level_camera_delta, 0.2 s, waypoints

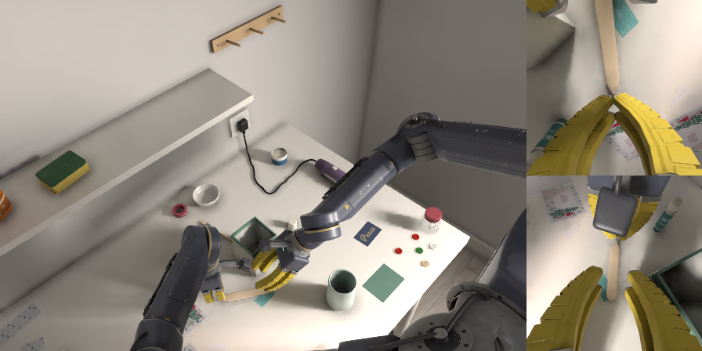R -70 992 552, -65 75 -14, -21 0 98, 37. L -192 1030 527, 0 100 0, 21 0 -98, 0. Camera 1068, -5 73 68, 100 6 0

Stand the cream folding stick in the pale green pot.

R500540500500501499499 L502526500
